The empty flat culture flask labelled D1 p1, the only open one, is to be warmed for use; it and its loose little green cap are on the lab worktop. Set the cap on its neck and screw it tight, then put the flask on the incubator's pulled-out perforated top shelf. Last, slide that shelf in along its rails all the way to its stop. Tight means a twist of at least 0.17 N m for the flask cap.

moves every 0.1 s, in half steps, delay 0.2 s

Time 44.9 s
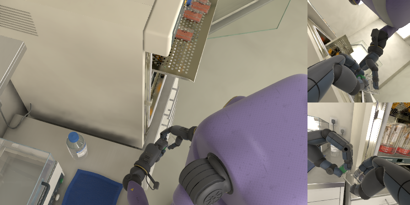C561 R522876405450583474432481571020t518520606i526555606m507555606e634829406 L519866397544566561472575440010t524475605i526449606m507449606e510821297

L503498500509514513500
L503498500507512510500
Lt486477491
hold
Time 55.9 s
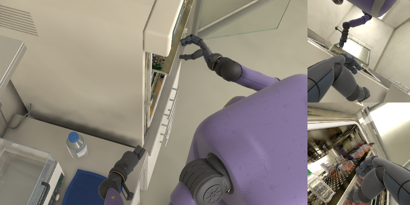C561 R531800468406531512512500599049t517508606i526572606m507572606e638818430 L491856382507582557443550435049t517492605i526427606m507427606e495802281

R434500520i500502501
R438500519499498501500
R447500516
R461498511i500503501
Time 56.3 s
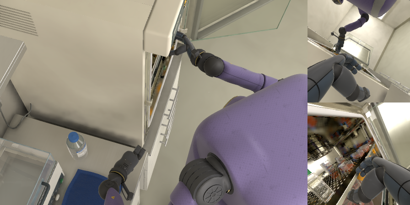C561 R517800473406531511512500599049t517508606i526572607m507572607e625813431 L491856382507582557443550435049t517492605i526427606m507427606e495802281

R474498508
R480498505i500502500e480482508
R481498506e484478512
R483498505e485480514
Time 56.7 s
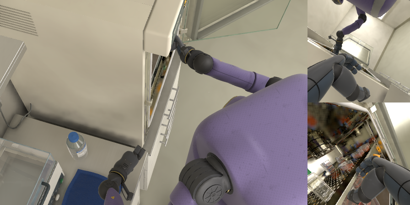C561 R510800475405531511512500599049t517508606i526573607m507573607e619810431 L491856381507582557443550435049t517492605i526427606m507427606e495802281

R479498503i500504501e487482512
hold
Ri500506502
Ri500507502
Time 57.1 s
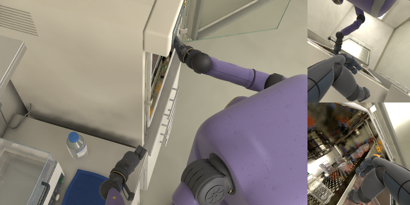C561 R509800476406531513514500599047t517508606i526570605m507570605e618808433 L492856381507582557443550435049t517492605i526427606m507427606e496802281

Ri500508502
R483498499i500509502
R494498497
R512498492t500499500i500511502m500504501
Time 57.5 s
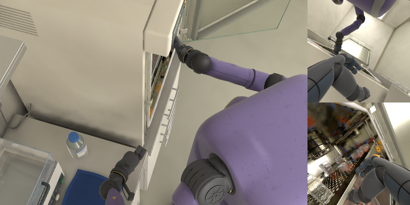C561 R509800476406531513514500599047t517508606i526570606m507570606e618808433 L492856381507582557443550435049t517492605i526427606m507427606e496802281

R542500486
R573500479t500497500m500501500
R594500472t500498500i500501500e583530505
R602504468t500497500i500501499m500500499e589526502
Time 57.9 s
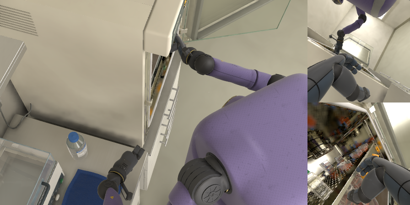C561 R516801473406531511512500599055t517507606i526577607m507577607e627812433 L490856382507582557443550435049t517492605i526427606m507427606e495802281

R600508470i500500499e591524495
R592508472500500500500t500497500i500501500m500501500e587520491
R577506477i500501500m500501500
R557504482
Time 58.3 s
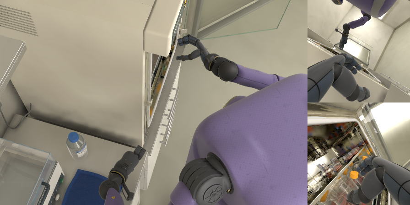C561 R537803467406531511512501599058t517504606i526577606m507577606e646817433 L491856381507582557443550435049t517492605i526427606m507427606e496802281

R534502490
hold
hold
hold
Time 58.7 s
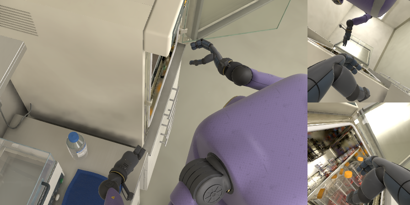C561 R545804465406531511512501599060t517503606i526578607m507578607e654819431 L491856382507582557443550435049t517492605i526427606m507427606e496802281

hold
hold
hold
hold
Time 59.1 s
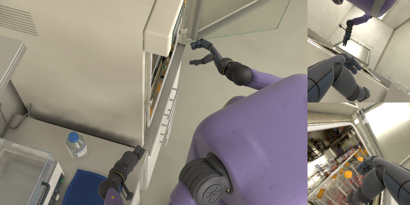C561 R545804465406531511512501599060t517503606i526578607m507578607e654819431 L491856382507582557443550435049t517492605i526427606m507427606e496802281

hold
hold
hold
hold
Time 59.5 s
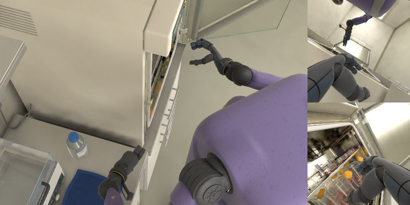C561 R545804465406531511512501599060t517503606i526578607m507578607e654819431 L491856382507582557443550435049t517492605i526427606m507427606e496802281

hold
hold
hold
hold
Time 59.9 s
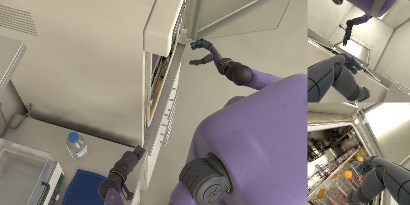C561 R545804465406531511512501599060t517503606i526578607m507578607e654819431 L491856382507582557443550435049t517492605i526427606m507427606e496802281

done
